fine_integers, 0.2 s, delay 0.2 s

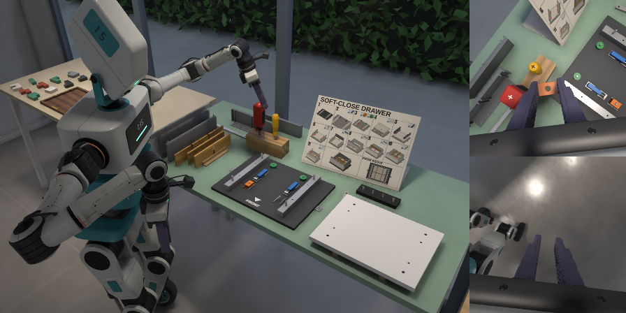R 330 -361 213, 0 0 -100, 25 -97 0, 25. L 515 424 259, 36 10 -93, 25 -97 0, 33. Base. Camera 679 -1109 1027, -16 82 -56, 99 17 -4
33041,-36069,21325,31141,3921,50,2484,51498,42423,25948,-30088,-3874,-5785,3333,0,0,0

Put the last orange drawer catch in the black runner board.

33040,-36067,21314,31145,3924,51,2484,54606,32639,25974,-30841,-309,-5902,8,-1,-2,1
